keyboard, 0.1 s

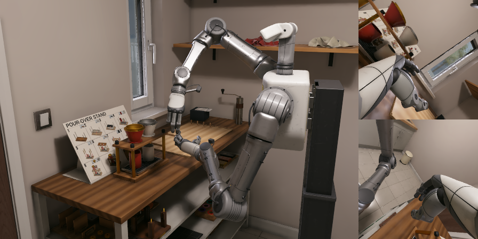R -17 439 1412, -13 99 4, -13 3 -99, 34, tips 14 25 134, 26 76 136, 7 76 135, -11 43 71. L 45 560 1669, 7 -14 99, 99 12 -5, 83, tips 11 -1 133, 25 -101 136, 6 -100 135, -11 -101 131. Base. Camera 1564, 0 27 96, 100 1 0

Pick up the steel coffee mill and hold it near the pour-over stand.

R> d1 f1 s1 L> f1 w1 x1
